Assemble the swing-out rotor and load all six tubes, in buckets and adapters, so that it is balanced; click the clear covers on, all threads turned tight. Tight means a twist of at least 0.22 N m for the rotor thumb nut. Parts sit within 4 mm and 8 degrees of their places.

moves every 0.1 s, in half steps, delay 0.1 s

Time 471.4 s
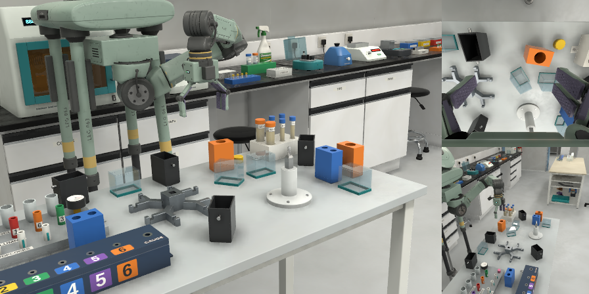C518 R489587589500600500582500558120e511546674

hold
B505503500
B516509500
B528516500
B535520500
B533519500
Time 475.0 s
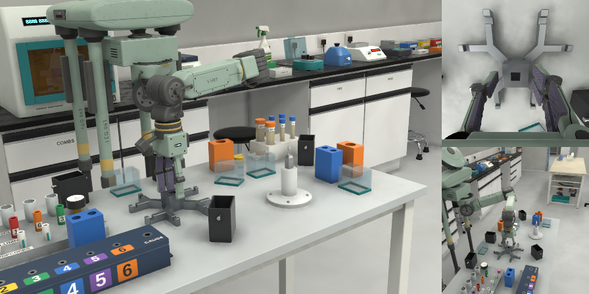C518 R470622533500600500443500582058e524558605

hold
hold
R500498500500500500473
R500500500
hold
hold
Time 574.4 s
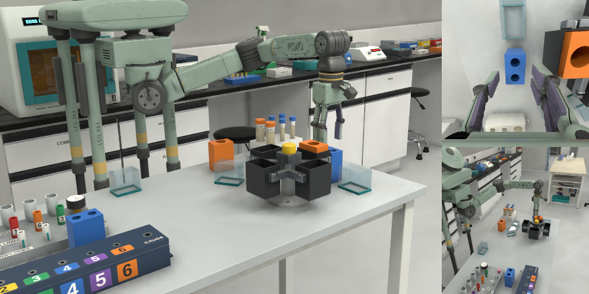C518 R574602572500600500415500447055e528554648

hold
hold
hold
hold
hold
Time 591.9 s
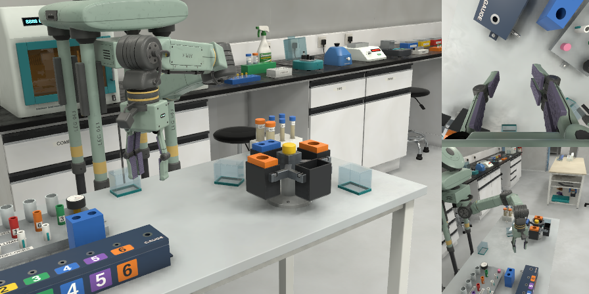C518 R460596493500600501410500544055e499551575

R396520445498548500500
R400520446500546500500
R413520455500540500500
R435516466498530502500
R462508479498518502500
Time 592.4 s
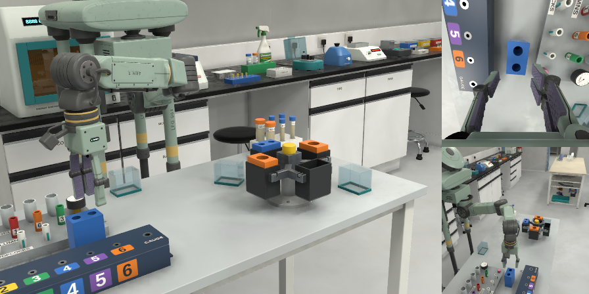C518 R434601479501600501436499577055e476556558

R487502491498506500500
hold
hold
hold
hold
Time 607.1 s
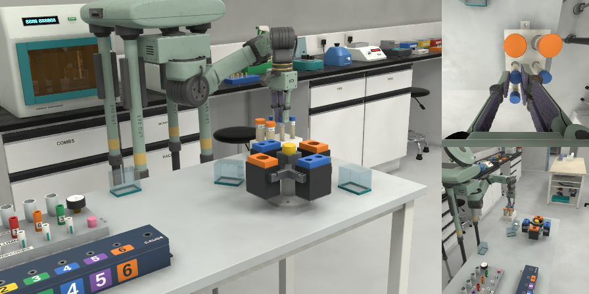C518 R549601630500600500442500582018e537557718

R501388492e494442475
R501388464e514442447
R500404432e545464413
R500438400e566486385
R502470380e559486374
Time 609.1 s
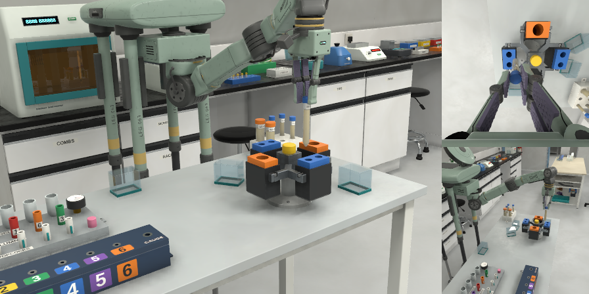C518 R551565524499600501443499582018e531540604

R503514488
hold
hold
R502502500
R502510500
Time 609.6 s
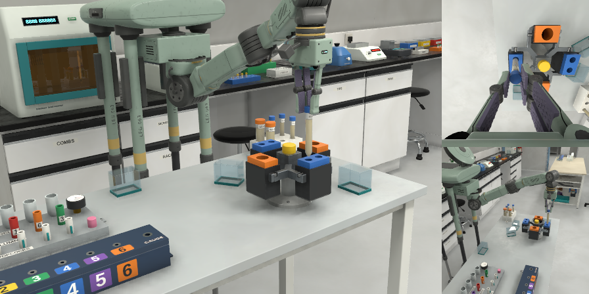C518 R551569520500600500442500582018e529542600

R500520502
R500526500
R500532500
R500548500
R500562500
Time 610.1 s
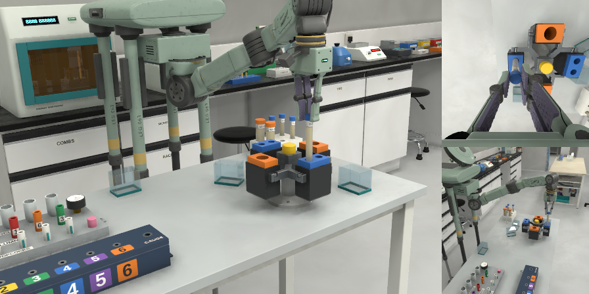C518 R551575520500600500442500582018e533544603

R500564500
R500560500
R500540500
R500522500
R500510500
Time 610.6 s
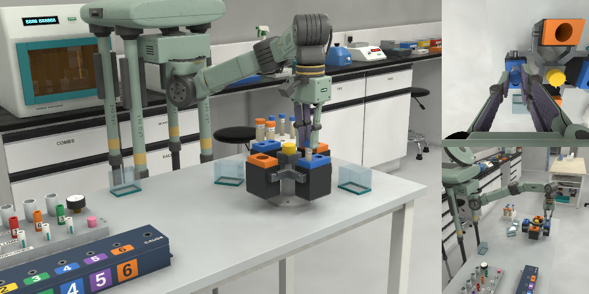C518 R551590520500600500442500582018e540551607

hold
hold
R502504500500500500512
hold
R500502500
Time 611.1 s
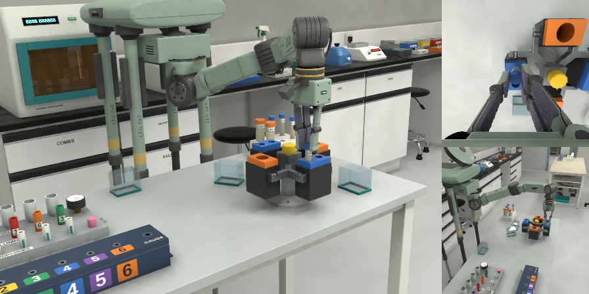C518 R551591520500600500442500582019e540551607

hold
hold
hold
R500486500
R500464502
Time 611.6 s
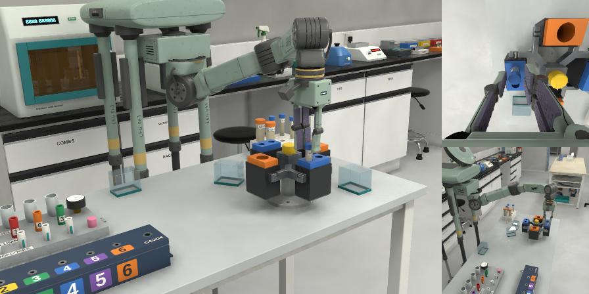C518 R551591520500600500442500582030e540551607

R500440518
R504424545
R508438577
R508476601
R508506615
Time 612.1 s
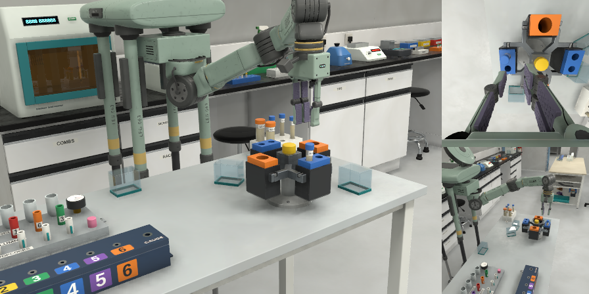C518 R552576529501600499442501582030e542544615

R510518619502500502500
R510522623e538496626
R508524623
R508522619
R510522617
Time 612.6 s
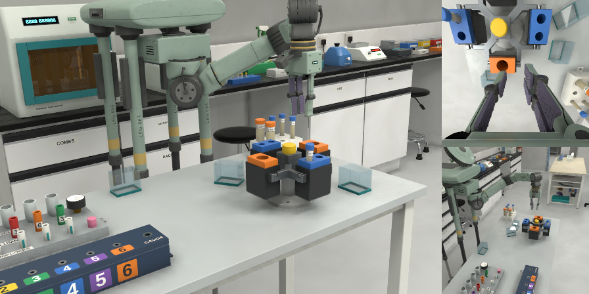C518 R554580562501600499442501582030e554542650

R510522621
R508522619
R508524621
R508522617
R510522619
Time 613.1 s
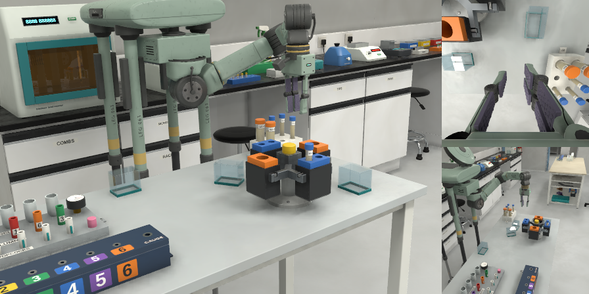C518 R556586594501600499442501582030e553547682

R510522619
R508522617e449518608
R508522615e433502605
R508518599e441508583
R504512571
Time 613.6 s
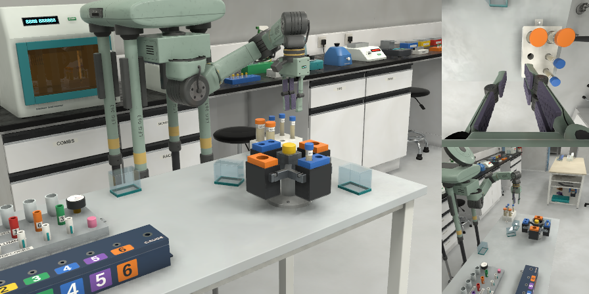C518 R558592626500600500442501582030e541553713

R503508540
R503504516
hold
hold
hold
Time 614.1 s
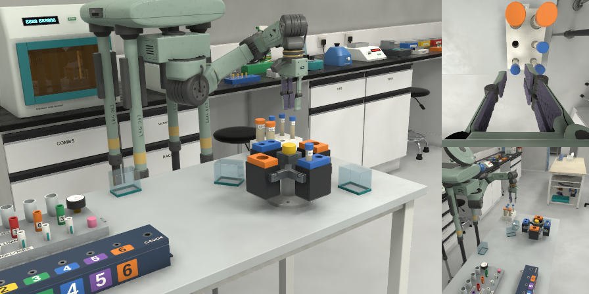C518 R558594637500600500443500582030e535556721

R500518500e490488505
R500536500e483480507
R500542500e489494507
R498538500e498508504
R498522498
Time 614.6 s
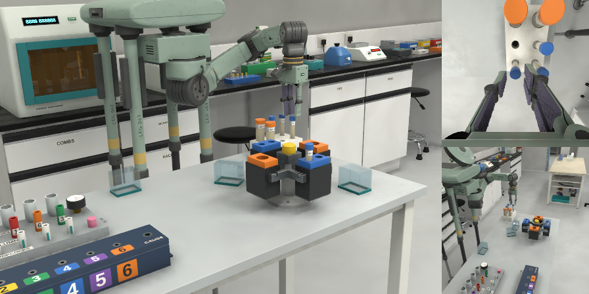C518 R558600637500600500442500582030e532554722

R500506500
hold
R500500500500500500478
hold
hold
hold
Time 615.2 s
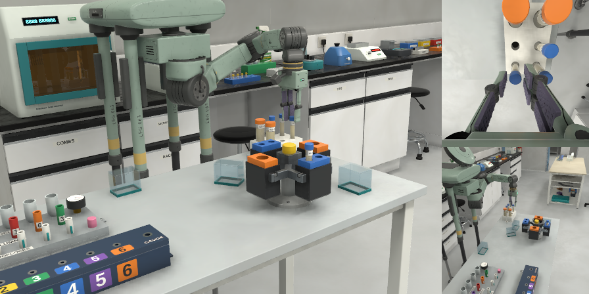C518 R558603637500600500442500582026e533555722

hold
hold
hold
hold
hold
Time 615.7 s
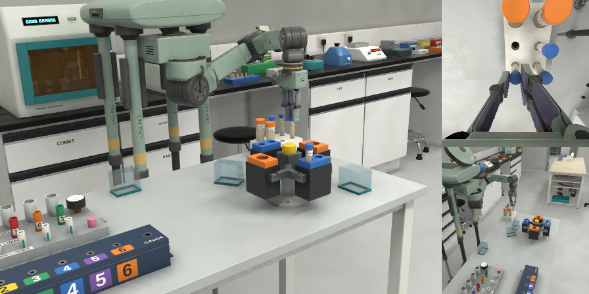C518 R558603637500600500442500582018e533555722

hold
R500472500
R500440500
R500408498
R501390492
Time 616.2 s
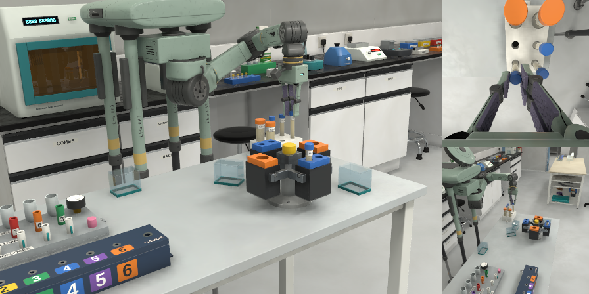C518 R558596637500600500442500582018e532552721

R501390464e528464448
R500406432e561484419
R498444400e575496396
R498474379e566490385
R497490369e556490378
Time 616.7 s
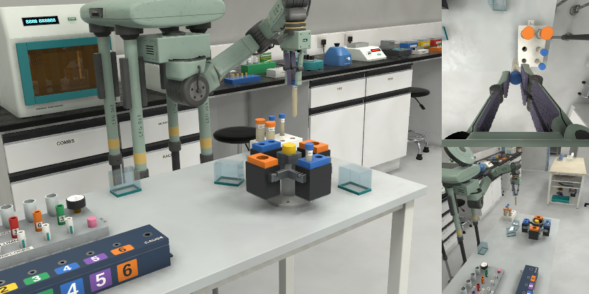C518 R558571623500600500442500582018e542545705

R497496369e540488381
R497496369
R497496369
R499496367
R499496367
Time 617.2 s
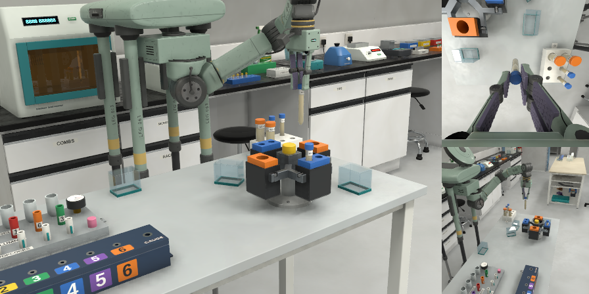C518 R558569588499600501442499582018e553540672

R499496371
R497496371
R499496367
R499496367
R498498375
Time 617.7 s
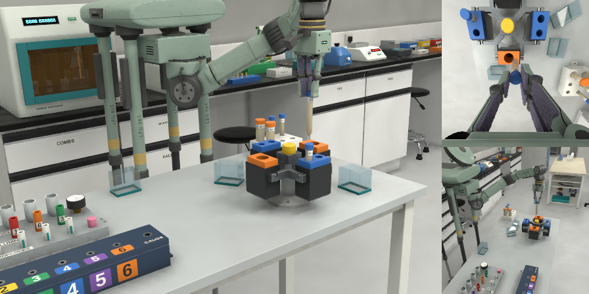C518 R558567553499600501443498582018e549539636

R500502386
R500510408
R499518436
R503514468
R503506490
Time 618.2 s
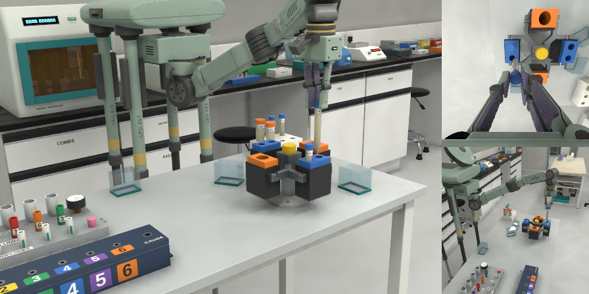C518 R558569526499600501442499582018e534542605

hold
hold
R500510500
R500520500502500500500
R502526500
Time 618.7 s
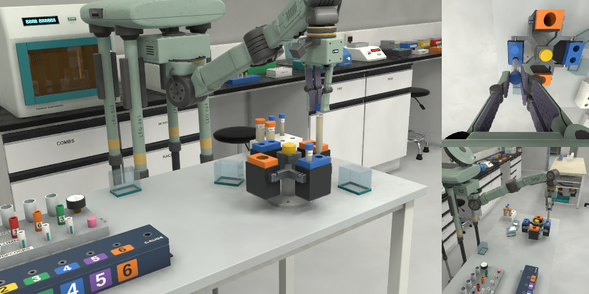C518 R558570525500600500442500582018e533543604

R502532500
R500548500
R500564500
R500566500
R500558500
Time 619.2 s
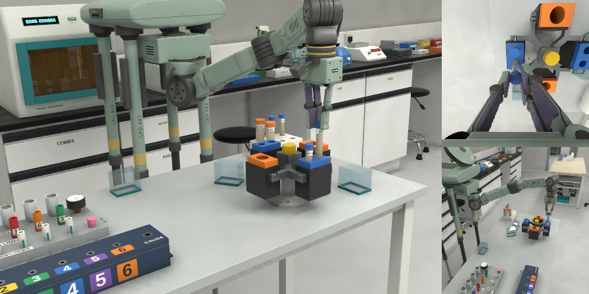C518 R558582525500600501442499582018e539548608

R500540500
R500524500
hold
R500504500
hold
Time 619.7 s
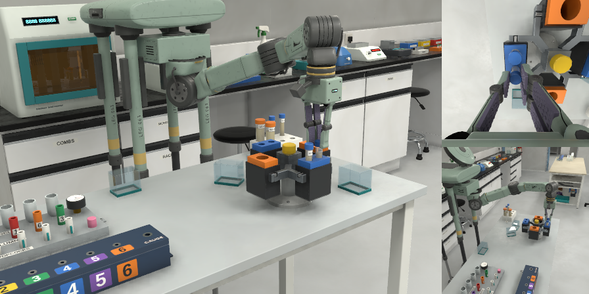C518 R558591525500600501442499582018e543552610

hold
hold
R500504500500500500512
hold
hold
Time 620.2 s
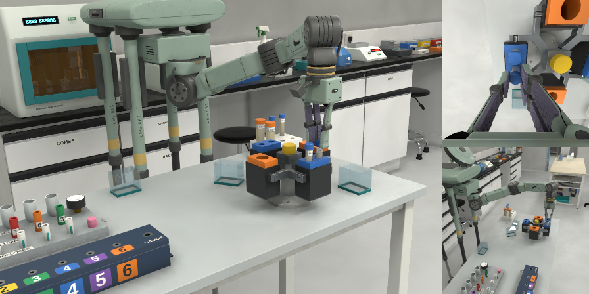C518 R558591525500600501442499582019e543552611

hold
R500492500
R500468500
R497446508500496500500
R490438543500482500500
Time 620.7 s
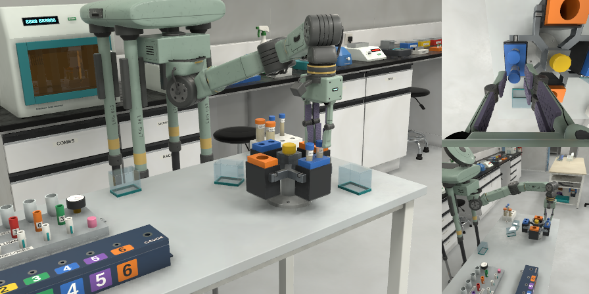C518 R558589525500600501442499582030e542551610

R487450579500468500500
R485480607500458500500
R480510625502452502514
R477524629502452502500
R477524631502452502500
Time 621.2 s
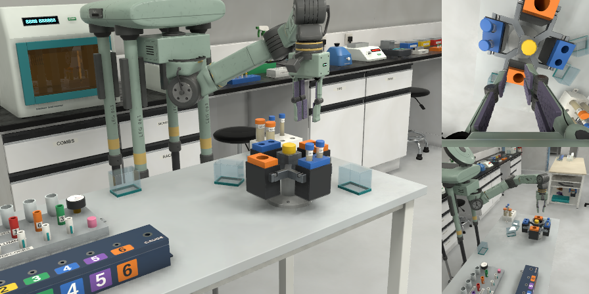C518 R554580546500600500421500561032e550543633

R475524628502452502500e521504628
R477524629502452502500e514514626
R479524629500452502500e499508628
R477524629502452502500e485502631
R477524629502452502500
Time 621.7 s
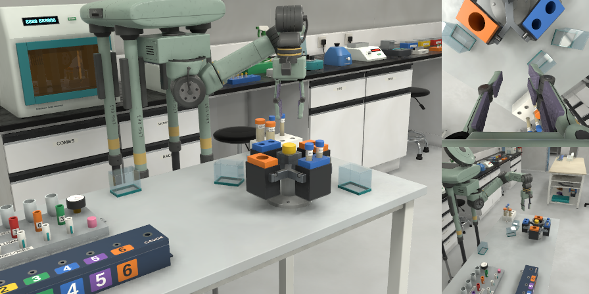C518 R547586581501600499402501520044e554543670

R478524625502452502500e468514624
R477524629502452502500e459524625
R478522617502456502500e452524614
R482518593502464502500
R489512563502476500500
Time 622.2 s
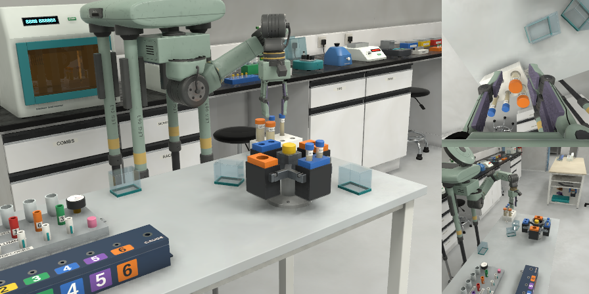C518 R541593615500600499403500476044e544547704

R495506532
R499502510502496502500
hold
hold
R498518500
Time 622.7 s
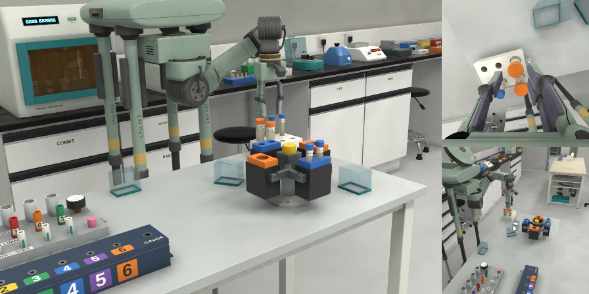C518 R539594623500600500406500465044e539549712

R498538500
R500544500
R500538500
R500522500
R500506500
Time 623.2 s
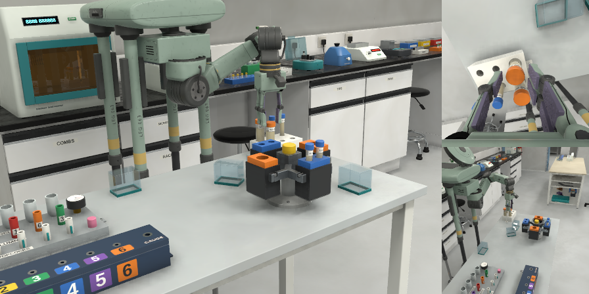C518 R539602623500600500406500466044e540552713

hold
R500500500500500500475
hold
hold
hold
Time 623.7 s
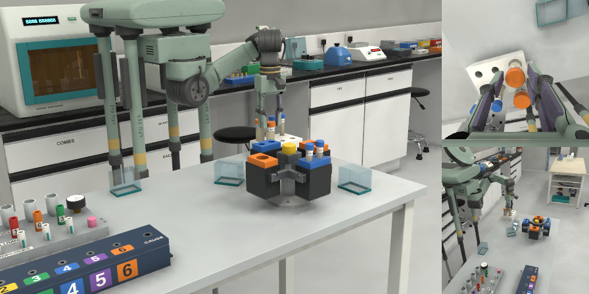C518 R539603623500600500406500465037e540552713

hold
hold
hold
hold
hold
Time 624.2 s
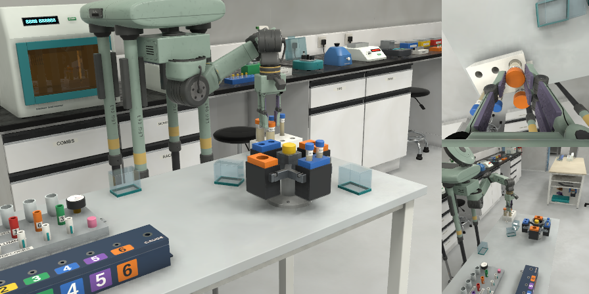C518 R539603623500600500406500466031e540552713

hold
R500472500
R500440500
R500408500
R498384496e498462476
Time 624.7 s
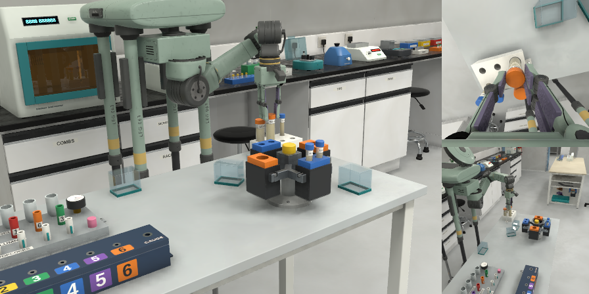C518 R539595623500600500406500466030e539550713

R496380474502498500500e529476444
R493398445502494500500e550484410
R486432408502492500500e556484382
R482466382500490500500e543474373
R480490374500490498500e520462379
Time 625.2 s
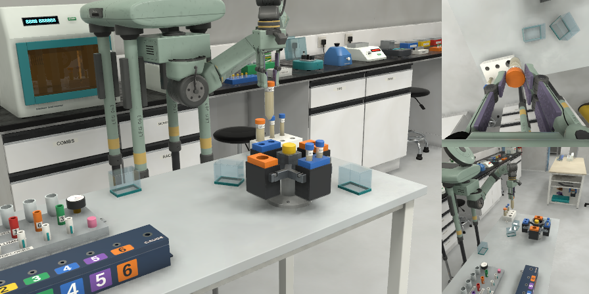C518 R537569608499600501408500461030e547543694

R479496370498490498500
R479498368498490500500e506474376
R481498372498490500500e509498370
R479500370498490500500e497500371
R479500368496488498500e480492376
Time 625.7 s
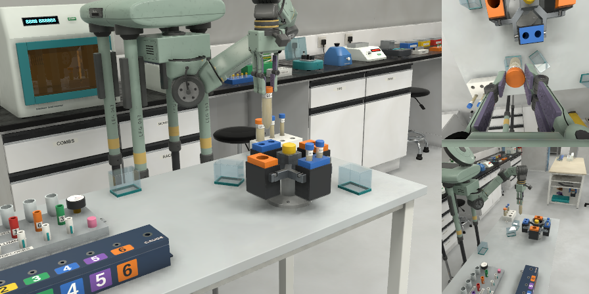C518 R532567574499600502412500453030e551535660

R479498368496488498500e479508372
R481498372498490498500e473520371
R480504374498490500500
R480506378498490500500
R486512406498494498500
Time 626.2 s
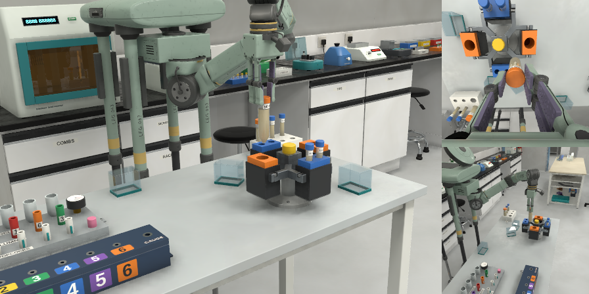C518 R527567539499600501417500444030e544537624

R491518441498496498500
R498514472
R501506490
hold
hold
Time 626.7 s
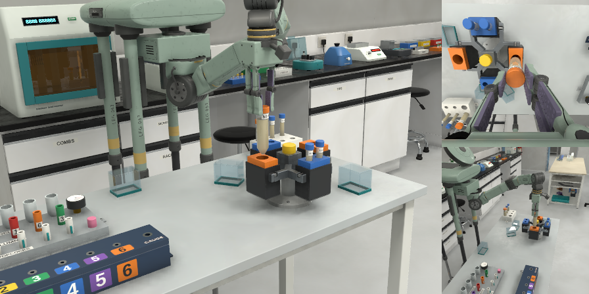C518 R526570527500600501419500442030e537539611

R500510500
R498520500498500500500
R500526500
R500532500500500502500
R500548500
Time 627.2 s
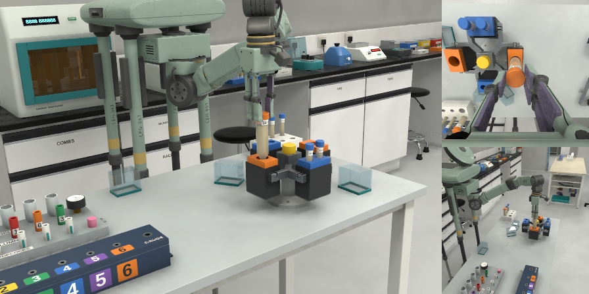C518 R525574527500600500419500442030e538540612

R500562500
R500562500
R500554500
R500538502
R500522502
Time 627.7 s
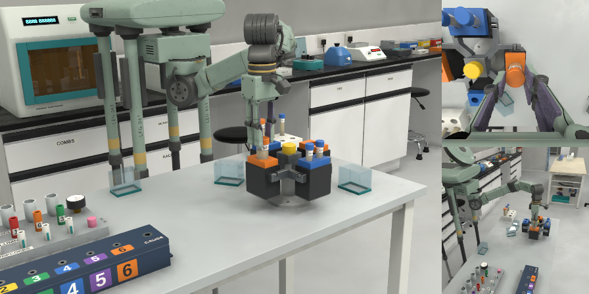C518 R525590527499600500419499442030e543547614

R500508500
hold
hold
hold
R500502500500500500512
hold
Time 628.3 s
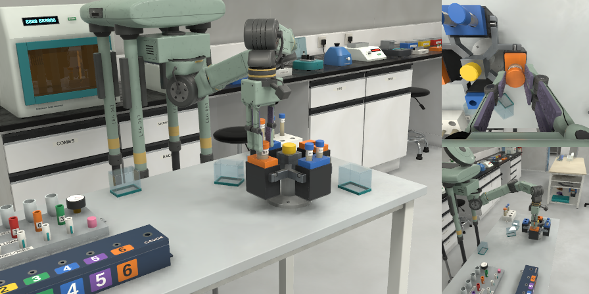C518 R525591527499600500419499442030e544548614

hold
hold
R500500500
hold
R500494500
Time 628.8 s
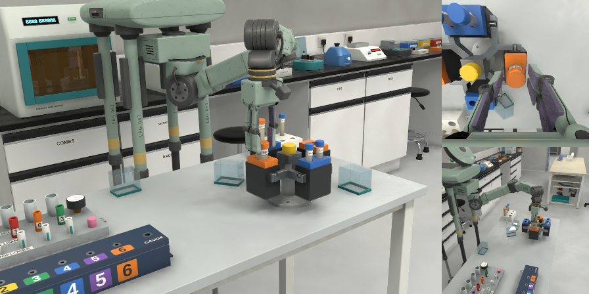C518 R525591527499600500419499442043e544548614

R500472500
R499448508500498500500
R503428536500494500500
R506428569500488498500
R510462599500486500500
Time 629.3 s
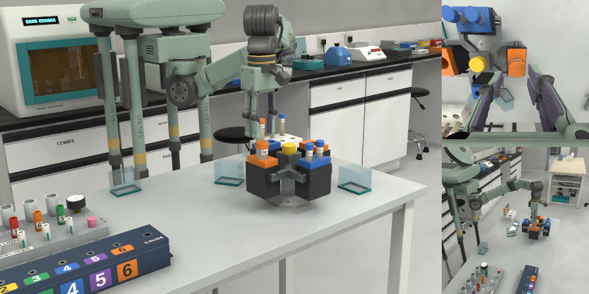C518 R525582530499600500420499440043e543544616

R509502613500484500500
R510520621502482500500
R510524621502484500500e535510613
R510524621502484502500
R510526623502482502500
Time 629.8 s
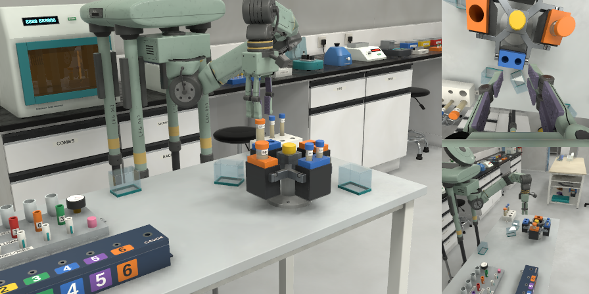C518 R527580561501600499429500429043e552540645

R510524623504482500500
R508524621504484500500
R508526619502484502500
R510526621502484502500
R510526625502484502500
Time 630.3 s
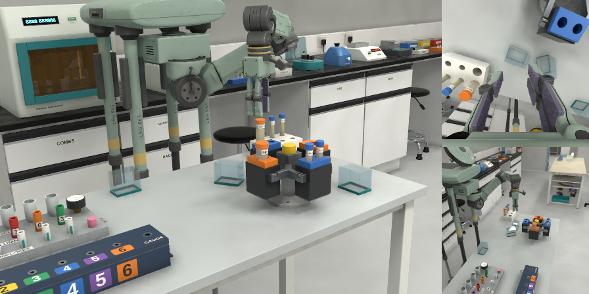C518 R529586593501600499442500419043e553545679

R510524621502484500500e468546622
R510524615502484500500e448532620
R509524611502484502500e428518620
R505516587502488502500e434512593
R503510558502492500500e449504560
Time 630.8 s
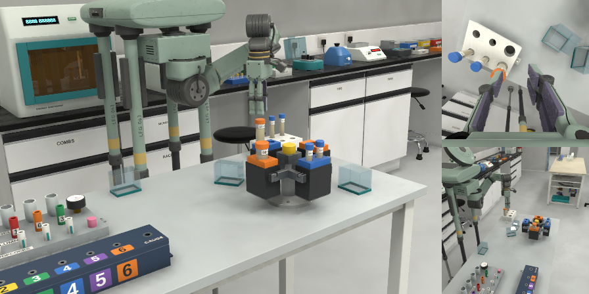C518 R532593626500600499454499411043e540554713

R502506526e474496526
hold
R500502500
hold
R500504500
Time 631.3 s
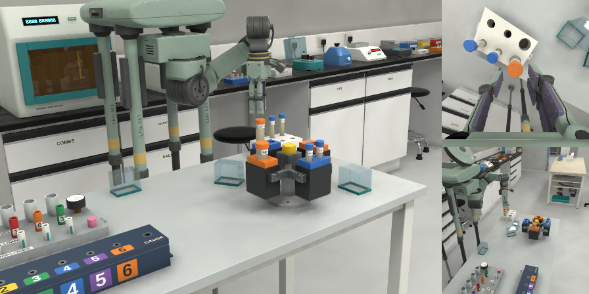C518 R532594633500600500457500409043e533554721

R500520500
R500536500
R500542500
R500538500
R500522500
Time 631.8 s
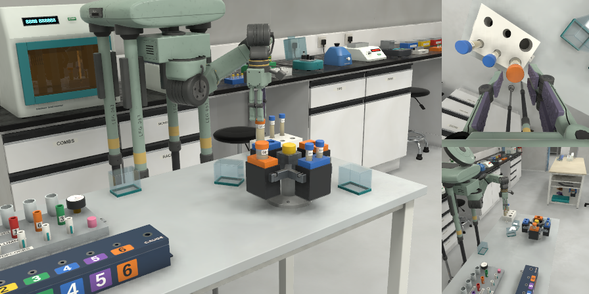C518 R532601633500600500458500409043e534557722

hold
hold
R500498500500500500476
R500500500
hold
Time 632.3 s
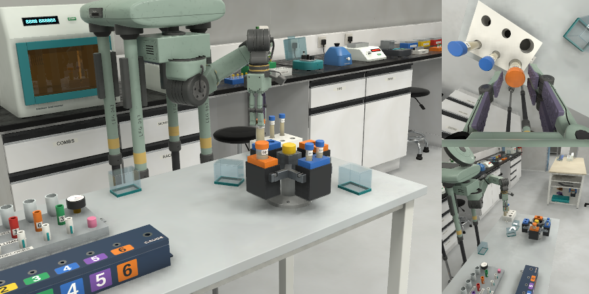C518 R532603633500600500458500409041e534558722

hold
hold
hold
hold
hold
